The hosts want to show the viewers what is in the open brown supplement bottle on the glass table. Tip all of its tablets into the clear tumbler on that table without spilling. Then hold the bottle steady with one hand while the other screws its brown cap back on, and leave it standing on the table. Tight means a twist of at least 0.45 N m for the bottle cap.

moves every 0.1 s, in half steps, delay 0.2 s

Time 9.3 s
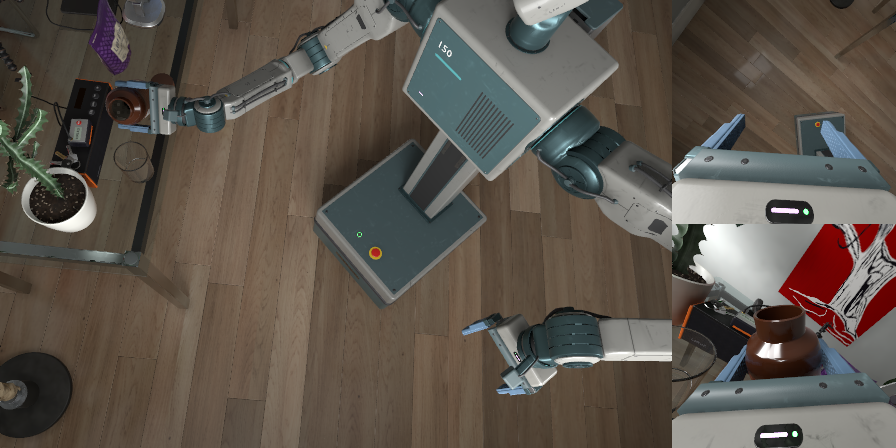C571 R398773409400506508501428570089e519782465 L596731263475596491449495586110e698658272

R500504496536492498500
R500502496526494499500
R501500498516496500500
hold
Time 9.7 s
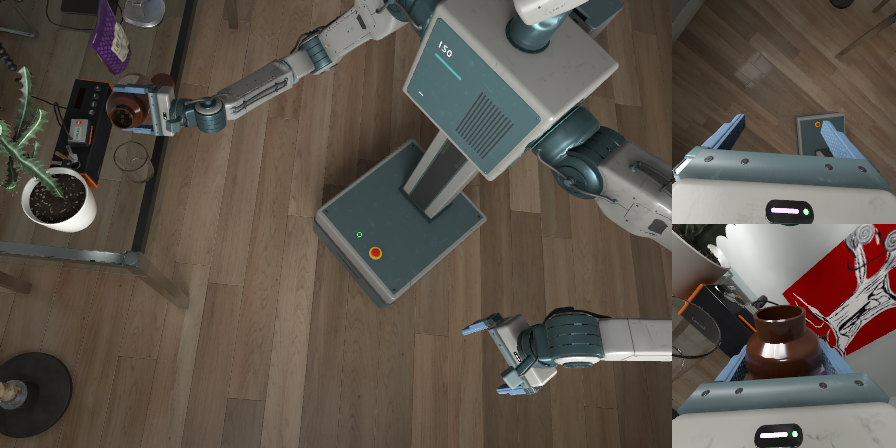C571 R398774407400506505497416554089e519782465 L596731263475596491449495586110e698658272

hold
hold
hold
hold
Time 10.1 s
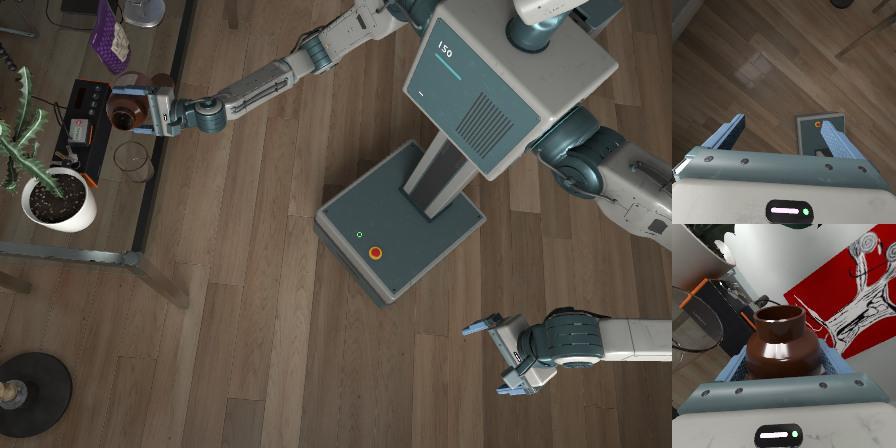C571 R398774407400506504497414550089e519782466 L596731263475596491449495586110e698658272

hold
hold
R501500498509500500500
R501506494518500501500
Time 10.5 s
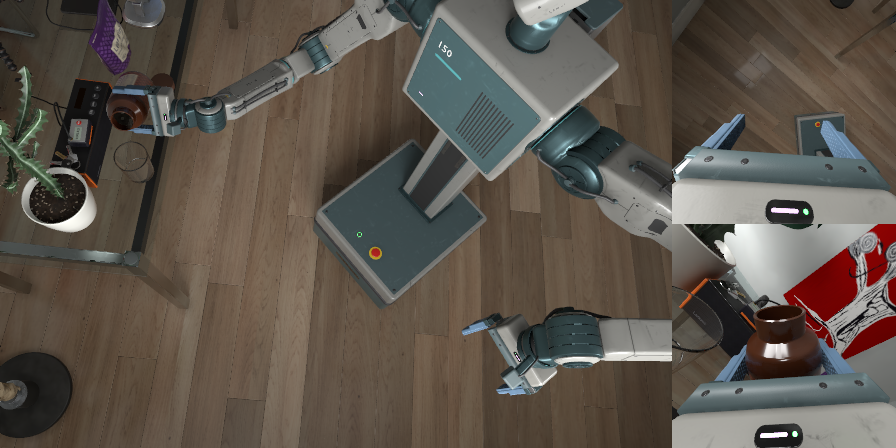C571 R398774407400506504497414550089e519782466 L596731263475596491449495586110e698658272

R501512489531500502500
R502514485540500502500
R503510483546500503500
R503502483549500503500
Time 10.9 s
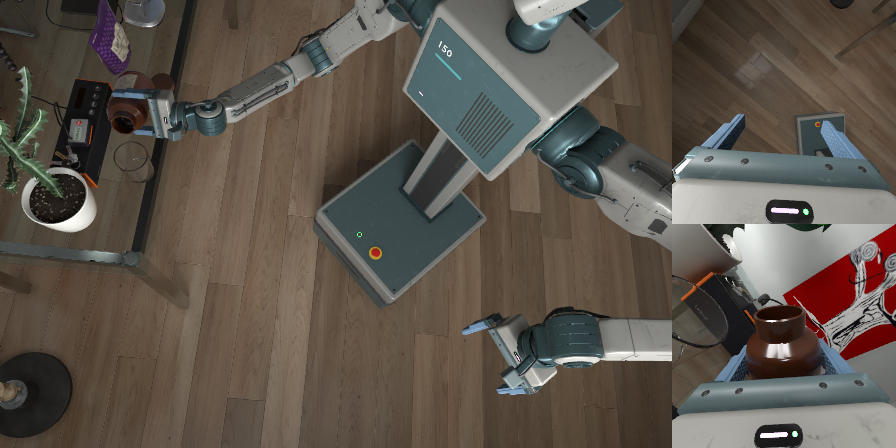C571 R398776406400505504497409541089e520783464 L596731263475596491449495586110e698658272

R503494483547500502500
R503486486545500502500
R503484486542500503500
R502484488537500503500
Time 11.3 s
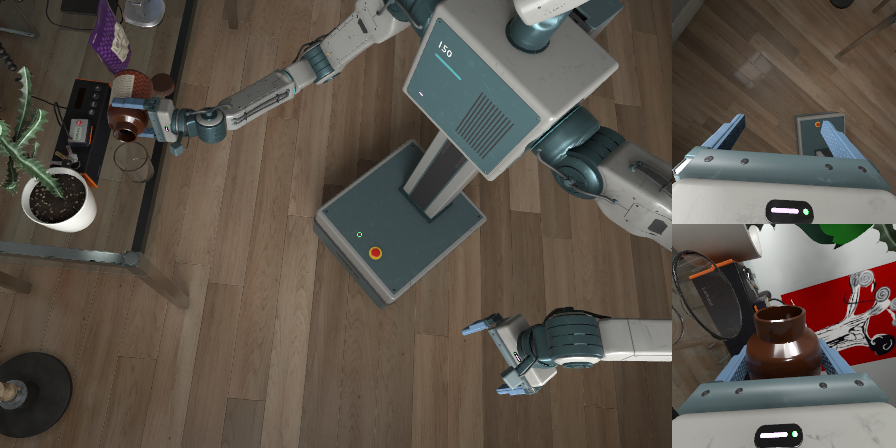C571 R398776403400502505498401515089e521784459 L596731263475596491449495586110e698658272

R501486489535500504500
R500490491531500502500
R502492492530500503500
R502492492529500502500
